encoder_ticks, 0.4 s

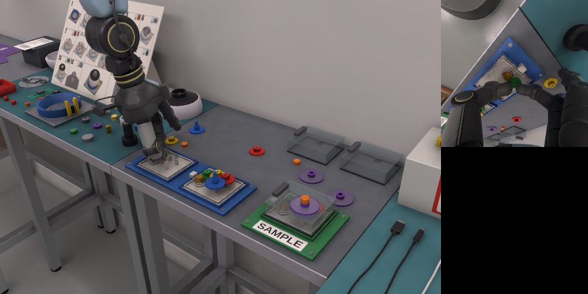R joints 22 43 -9 136 7 -9 -54, 455 -272 832, 10 -20 -97, 95 32 3, 5, tips 0 -16 158, 30 95 176, 0 12 160, -30 102 174. Torso joints 582. Camera -315 -661 1348, 81 26 -52, 28 -96 -5
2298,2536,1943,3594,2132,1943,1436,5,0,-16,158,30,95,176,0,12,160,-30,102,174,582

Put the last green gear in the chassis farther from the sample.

2299,2538,1944,3593,2132,1942,1436,7,0,-17,158,30,95,176,0,14,160,-30,103,174,582
